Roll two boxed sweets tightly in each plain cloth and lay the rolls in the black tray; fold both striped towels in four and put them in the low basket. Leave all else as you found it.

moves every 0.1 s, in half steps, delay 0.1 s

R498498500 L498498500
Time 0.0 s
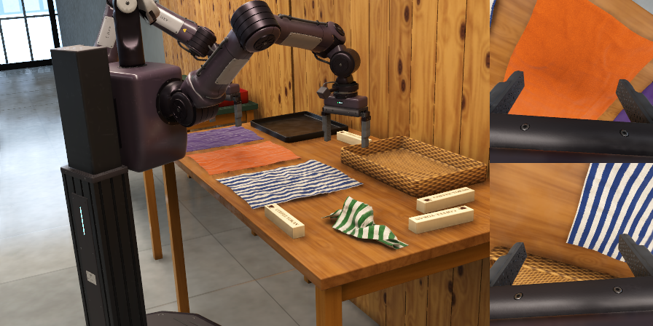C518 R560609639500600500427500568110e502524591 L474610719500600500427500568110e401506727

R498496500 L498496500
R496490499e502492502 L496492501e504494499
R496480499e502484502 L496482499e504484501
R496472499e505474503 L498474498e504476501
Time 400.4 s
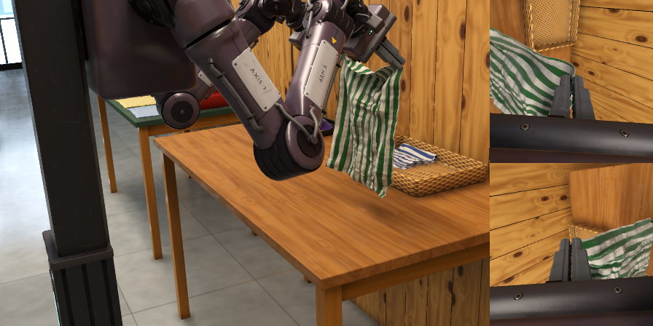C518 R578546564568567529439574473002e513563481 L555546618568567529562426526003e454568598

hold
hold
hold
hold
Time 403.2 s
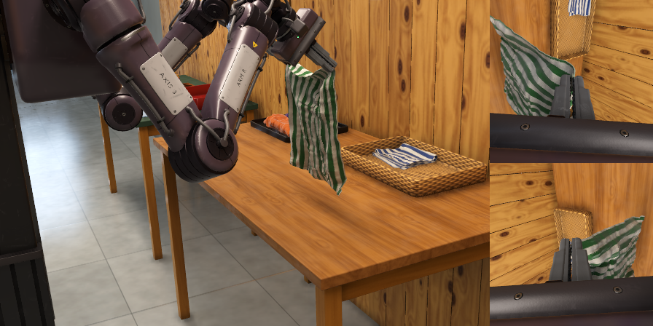C518 R542546568568567529439574473002e478563484 L520546622568567529562426526003e418568602

hold
hold
hold
R484502491498500502500 L482506493498500502500
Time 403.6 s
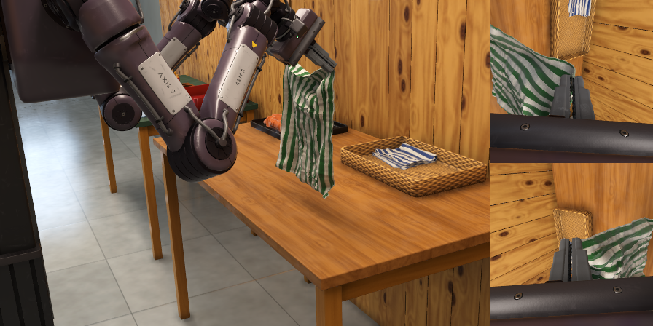C518 R543546568568567529439574473002e478563485 L520547622568567529562426526003e418568602

R472508483497500507500 L471516487497500507500
R467512477496500511500 L465520484496500509500
R467514476496500511500 L462524482496500511500
R465518476494502513500 L462526481494500513500
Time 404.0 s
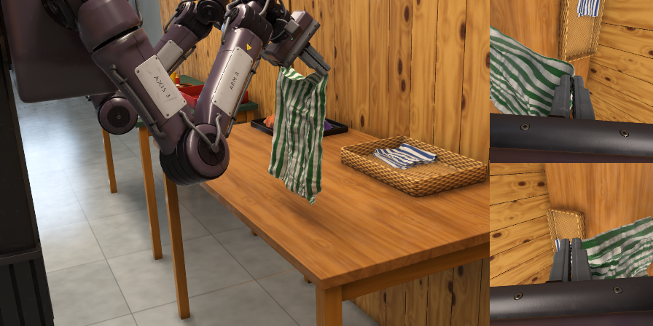C518 R538548565565571528435571472002e474566485 L515550620565570528565429528003e416570597

R463518474494502513500 L460528481494500513500
R460518473494500513500 L458530481494500513500
R458518473494500513500 L458530479494500513500
R461516475494500513500 L458526481496500513500
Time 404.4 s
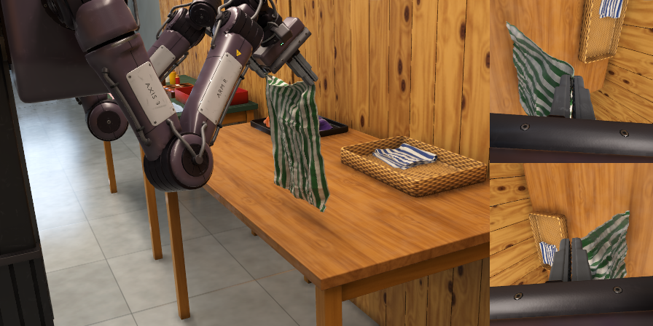C518 R531552559558578525429563469002e467569486 L507556616558578524571437530003e412571587

R465514476494500511500 L460526483496500513500
R470514479496500509500 L467524484496500511500
R474512482496500509500 L473520487496500509500
R484506491 L484510493e491502498
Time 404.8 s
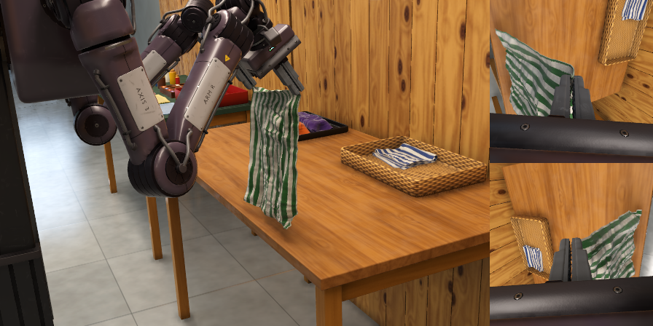C518 R523556554551583522424555467002e460571485 L498562612551583522577445532003e407572581

L493502497e497502507
Le503500504
hold
R498498498
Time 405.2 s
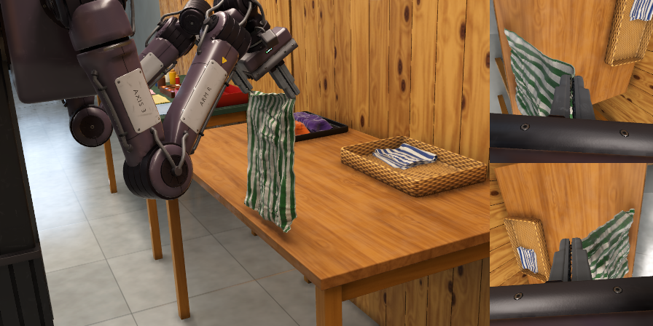C518 R521557553549585521422553466002e459571485 L497564611549585521578447533003e405573581

hold
hold
hold
hold
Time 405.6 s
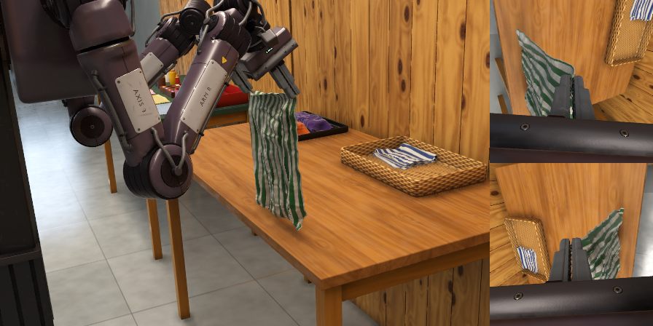C518 R521557553549585521422553466002e459571485 L497564611549585521578447533003e405573580

L498498500
hold
hold
hold
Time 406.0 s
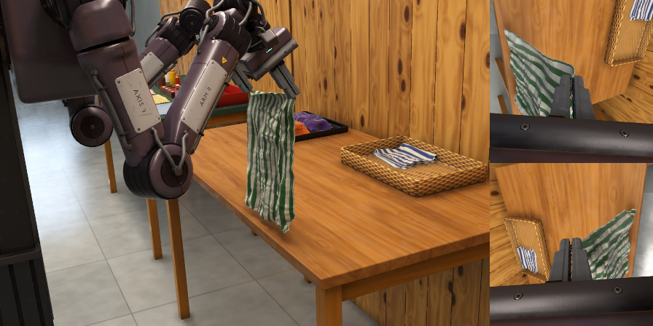C518 R521557553549585521422553466002e459571485 L497564611549585521578447533003e406573580

hold
hold
hold
hold
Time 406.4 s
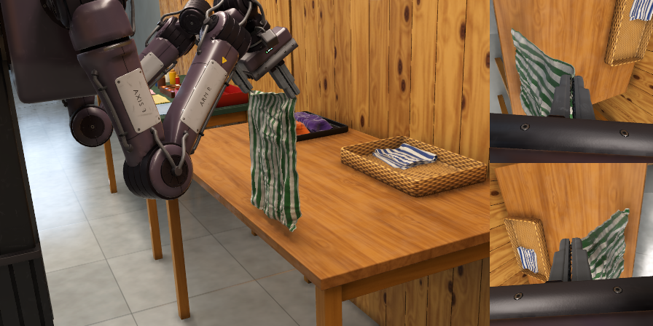C518 R521557553549585521422553466002e459571485 L497563611549585521578447533003e406573580

hold
hold
hold
hold
